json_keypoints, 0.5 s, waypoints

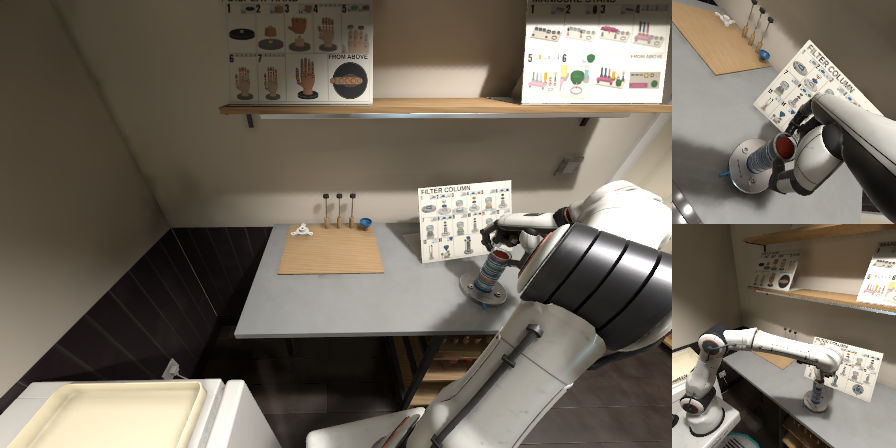R 454 -457 1060, 1 0 -100, 98 22 1, 31, tips 23 31 160, 23 102 161, 9 64 89, -15 61 80, -31 60 72. Base. Camera 28 140 1553, 81 -14 -57, -17 -99 0
{"arm": {"points": [453.2, -457.0, 1180.5, 429.1, -462.4, 1060.3, 478.9, -451.2, 1060.6], "thumb": [23.4, 30.8, 160.4], "index": [22.7, 102.3, 160.7], "middle": [8.8, 64.0, 89.0], "ring": [-14.7, 61.0, 79.6], "little": [-31.1, 59.8, 72.0]}, "base": [0.0, 0.0, 0.000]}

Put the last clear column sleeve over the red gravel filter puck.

{"arm": {"points": [453.7, -457.0, 1190.5, 427.7, -462.8, 1070.3, 481.1, -450.8, 1070.6], "thumb": [19.8, 28.0, 166.0], "index": [21.4, 105.2, 166.5], "middle": [8.8, 63.2, 88.7], "ring": [-15.0, 61.5, 79.3], "little": [-30.4, 59.7, 72.0]}, "base": [0.0, 0.1, 0.000]}
